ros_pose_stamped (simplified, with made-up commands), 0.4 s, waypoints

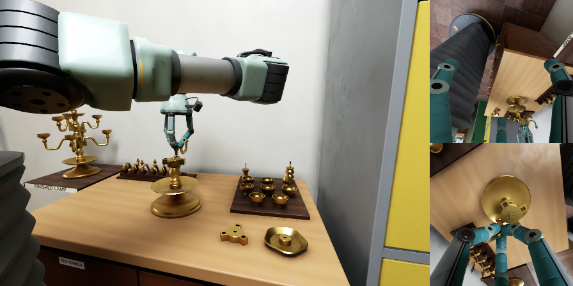R 333 -450 1087, -1 6 -100, 9 99 6, 3, tips 0 -11 146, 6 4 145, -10 5 146. L 430 73 1153, -14 -28 -95, 99 4 -15, 142, tips 0 82 147, 71 -41 147, -71 -41 147. Base. Camera -272 -296 1198, 89 -42 -18, -43 -90 -2
right_pose: {position: {x: 0.3325, y: -0.4500, z: 1.0870}, orientation: {x: -0.045, y: -0.998, z: -0.032, w: 0.006}}
right_gripper: {position: 0.0031}
right_thumb: {thumb_x: 0.0000, thumb_y: -0.0106, thumb_z: 0.1461}
right_index: {index_x: 0.0060, index_y: 0.0039, index_z: 0.1450}
right_middle: {middle_x: -0.0095, middle_y: 0.0054, middle_z: 0.1457}
left_pose: {position: {x: 0.4298, y: 0.0729, z: 1.1527}, orientation: {x: 0.676, y: 0.720, z: -0.150, w: 0.046}}
left_gripper: {position: 0.1421}
left_thumb: {thumb_x: 0.0000, thumb_y: 0.0820, thumb_z: 0.1466}
left_index: {index_x: 0.0711, index_y: -0.0410, index_z: 0.1465}
left_middle: {middle_x: -0.0711, middle_y: -0.0410, middle_z: 0.1465}
base: {forward: 0.0000, left: 0.0000, turn_left: 0.000}

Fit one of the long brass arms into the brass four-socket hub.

right_pose: {position: {x: 0.3322, y: -0.4497, z: 1.0691}, orientation: {x: -0.047, y: -0.999, z: -0.027, w: 0.004}}
right_gripper: {position: 0.0000}
right_thumb: {thumb_x: -0.0010, thumb_y: 0.0034, thumb_z: 0.1381}
right_index: {index_x: -0.0040, index_y: -0.0031, index_z: 0.1390}
right_middle: {middle_x: 0.0055, middle_y: -0.0086, middle_z: 0.1347}
left_pose: {position: {x: 0.4294, y: 0.0727, z: 1.1528}, orientation: {x: 0.676, y: 0.720, z: -0.150, w: 0.046}}
base: {forward: 0.0002, left: 0.0000, turn_left: 0.000}
